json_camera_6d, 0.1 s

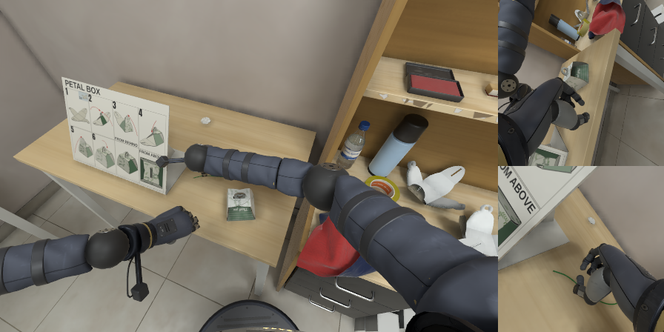R -153 10 770, -1 58 81, -11 -81 58, 4, tips 17 33 106, 18 60 108, 7 43 74, -10 40 66, -21 39 60. L -172 180 618, 0 27 96, -90 42 -12, 8, tips 15 -31 124, 15 -63 126, 7 -44 74, -10 -40 66, -22 -39 60. Base. Head -3 52. Camera 652, 0 -62 -79
{"right": {"position": [-0.153, 0.010, 0.770], "rotation": [-0.994, 0.084, -0.067, -0.108, -0.810, 0.576], "gripper": 0.004, "thumb": [0.017, 0.033, 0.106], "index": [0.018, 0.060, 0.108], "middle": [0.007, 0.043, 0.074], "ring": [-0.010, 0.040, 0.066], "little": [-0.021, 0.039, 0.060]}, "left": {"position": [-0.172, 0.180, 0.618], "rotation": [0.433, 0.868, -0.242, -0.901, 0.417, -0.119], "gripper": 0.008, "thumb": [0.015, -0.031, 0.124], "index": [0.015, -0.063, 0.126], "middle": [0.007, -0.044, 0.074], "ring": [-0.010, -0.040, 0.066], "little": [-0.022, -0.039, 0.060]}, "base": [0.000, 0.000, 0.000], "head": [-0.051, 0.906]}

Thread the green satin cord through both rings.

{"right": {"position": [-0.153, 0.016, 0.778], "rotation": [-0.994, 0.084, -0.065, -0.106, -0.815, 0.570], "gripper": 0.003, "thumb": [0.017, 0.034, 0.106], "index": [0.019, 0.061, 0.108], "middle": [0.007, 0.043, 0.074], "ring": [-0.010, 0.041, 0.066], "little": [-0.021, 0.039, 0.060]}, "left": {"position": [-0.171, 0.180, 0.618], "rotation": [0.433, 0.868, -0.244, -0.901, 0.416, -0.120], "gripper": 0.008, "thumb": [0.015, -0.030, 0.124], "index": [0.015, -0.063, 0.126], "middle": [0.007, -0.044, 0.074], "ring": [-0.010, -0.040, 0.066], "little": [-0.021, -0.039, 0.060]}, "base": [0.000, 0.000, 0.000], "head": [-0.052, 0.905]}
